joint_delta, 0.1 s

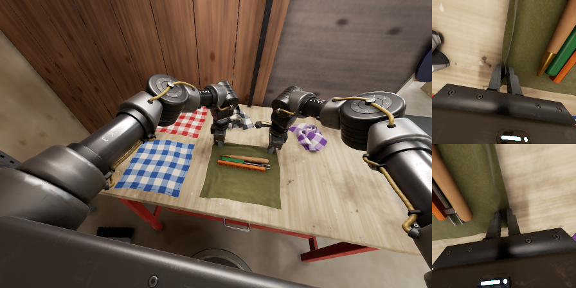R joints 86 5 -119 51 -64 15 51, 640 -151 834, 1 0 -100, 100 0 1, 14. L joints 85 -4 -120 45 -65 18 54, 633 87 833, 0 0 -100, -100 0 0, 14. Torso joints 761. Base. Camera 125 15 1452, 63 12 -77, 18 -98 0

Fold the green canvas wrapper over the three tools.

R498502502507499497503493 L499503504508500494506493 B500500500
